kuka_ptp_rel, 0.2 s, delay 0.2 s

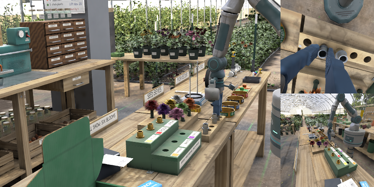R joints 36 41 125 0 15 -14, 378 -254 77, 0 0 -100, 37 93 0, 23. Torso joints 271. Base. Camera 642 1566 613, 6 -97 -23, -100 -6 -3

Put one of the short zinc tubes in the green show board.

PTP_REL {A1 -1.03, A2 -5.03, A3 0.29, A4 0.01, A5 4.75, A6 1.02}
GRIP(16.3)
